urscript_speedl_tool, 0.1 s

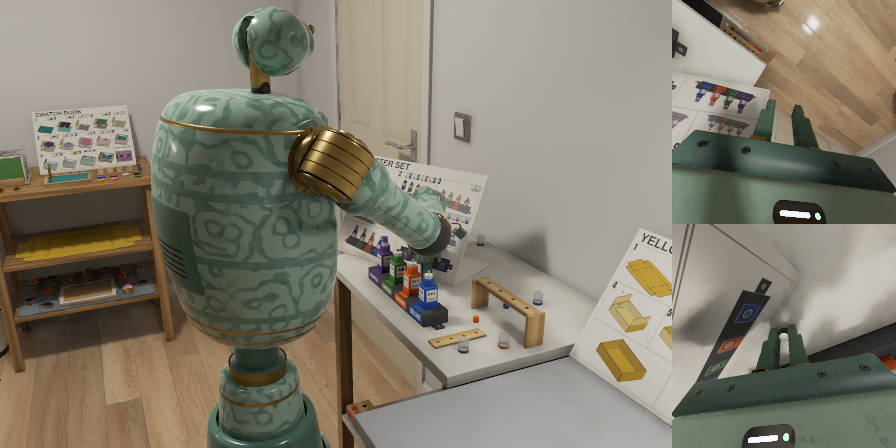R 215 678 1474, 0 100 1, 11 1 -99, 13. L -75 514 1732, 1 100 -1, -70 1 72, 24. Base. Camera 691, -1 33 94, 100 3 0

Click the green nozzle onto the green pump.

speedl(in_tool([0.001, 0.000, -0.030, 0.00, 0.00, 0.00]), a=5) # right
rq_move(255) # right
speedl(in_tool([0.000, 0.000, 0.000, 0.00, 0.00, 0.00]), a=5) # left
rq_move(200) # left
set_base([0.000, 0.000, 0.00])
